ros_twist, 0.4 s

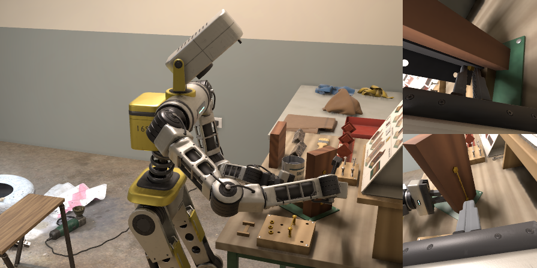R 547 -90 963, 5 88 -47, 100 -5 0, 0. L 486 40 872, 93 15 -34, -28 -33 -90, 12. Base. Camera 477 -1584 1667, -21 92 -33, 97 22 0

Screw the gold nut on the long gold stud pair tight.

right_twist: {linear: {x: 0.000, y: 0.000, z: 0.000}, angular: {x: 0.00, y: 0.00, z: 0.00}}
right_gripper: {position: 0.000}
left_twist: {linear: {x: -0.005, y: -0.005, z: 0.005}, angular: {x: -0.11, y: 0.08, z: -0.01}}
left_gripper: {position: 0.027}
cmd_vel: {linear: {x: 0.000, y: 0.000}, angular: {z: 0.000}}
